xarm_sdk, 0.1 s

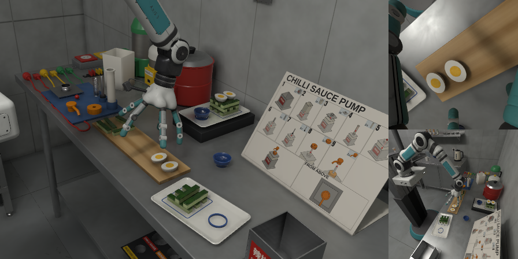R 558 -24 107, -31 3 -95, 94 -12 -31, 158, tips 0 -90 147, 113 -36 129, 53 73 146, -52 73 147, -112 -36 130. Camera -75 -787 672, 64 60 -48, 70 -71 5
arm.set_servo_cartesian([558.0, -24.4, 107.3, -162.1, 0.4, 82.6])
arm.set_gripper_position(850)
arm.move_thumb(0.0, -90.4, 146.7)
arm.move_index(112.8, -36.4, 128.9)
arm.move_middle(53.3, 73.4, 146.5)
arm.move_ring(-52.4, 72.7, 146.7)
arm.move_little(-112.5, -36.4, 129.6)

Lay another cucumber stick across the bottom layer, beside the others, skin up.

arm.set_servo_cartesian([563.6, 3.8, 106.4, -162.2, 0.0, 70.7])
arm.move_thumb(0.0, -89.9, 147.0)
arm.move_index(113.1, -36.4, 128.7)
arm.move_middle(53.2, 73.3, 146.6)
arm.move_ring(-52.3, 72.6, 147.0)
arm.move_little(-113.3, -36.2, 128.8)
